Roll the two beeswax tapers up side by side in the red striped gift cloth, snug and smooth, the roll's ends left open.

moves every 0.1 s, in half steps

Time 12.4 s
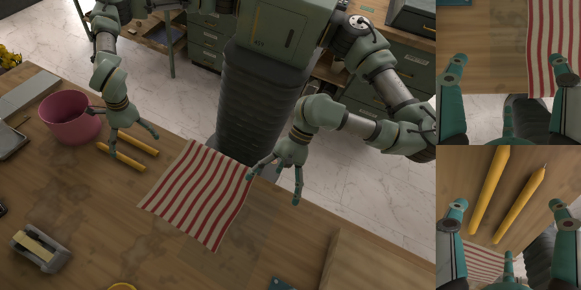C556 R441661366500600499547501588142t500418647i571541646m429541646e432592436 L556656327475587456403474504142t500582647i571459646m429459647e639607336

hold
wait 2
R503498502
hold
R504506498 Lt500491500i492504500m507504500
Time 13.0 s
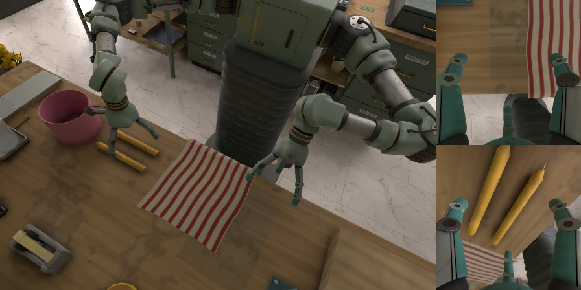C556 R441661366500600499547501588142t500418647i571541646m429541646e432592436 L556656327476587456403475504142t500582647i571459647m429459647e639606336

R504520493502498501500 Lt500488500i489506500m510506500
R506536490502496501500 L502500501t500489500i490506500m510506500
R506548490 L502504501t500492499i491505499m509505499
R504548493 Lt500494500i490506500m509506500
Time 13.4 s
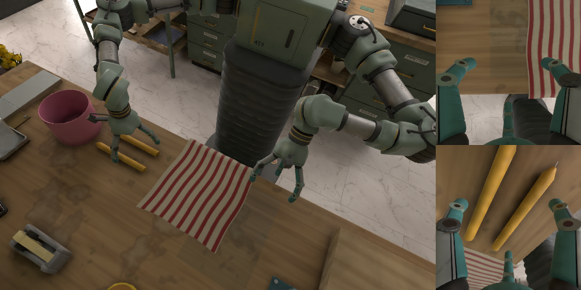C556 R442668364500600500546500589142t500418647i571541646m429541646e433595433 L556656327476587456403475504118t500568647i558467647m442466647e639607336

R503540499 L502504504t500495500i490506500m509506500
R502524501 Lt500494500i489506500m510506500
Lt500493500i490506500m510506500
Lt500492500i490506500m510506500
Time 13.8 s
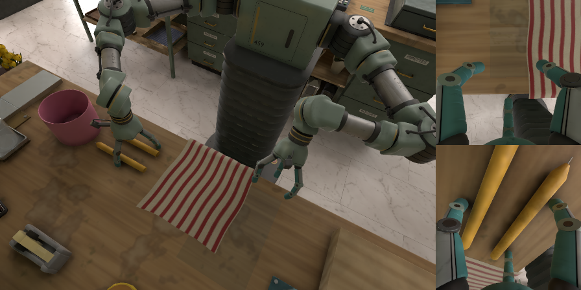C556 R442673364500600500546500589142t500418647i571541646m429541646e433598433 L556657327476587456403475504094t500560647i545474647m454474647e639607337

Lt500492500i496503500m504502500
Lt500492500i496502500m504502500
Lt500491500m503501500
R501498503 Lt500502500i498501500m502501500
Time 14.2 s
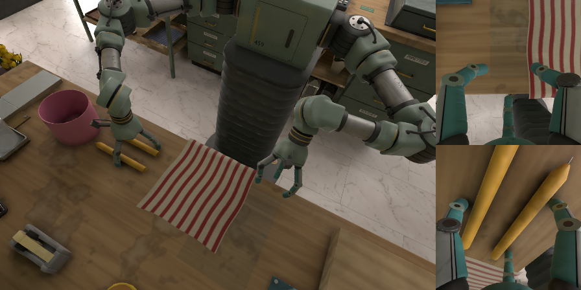C556 R442673364499600500546500589142t500418647i571541646m429541646e433598433 L556657327476587456403475504081t500550647i541476647m459476647e639607337

Lt500492499i486508497m515509497
Lt500496500i500501500m501501500
Rt500508500i493495500m507495500 Lt500490499i491505499m509505499
Rt500512500i489494500m511493500 Lt500499500i507496501m494496501
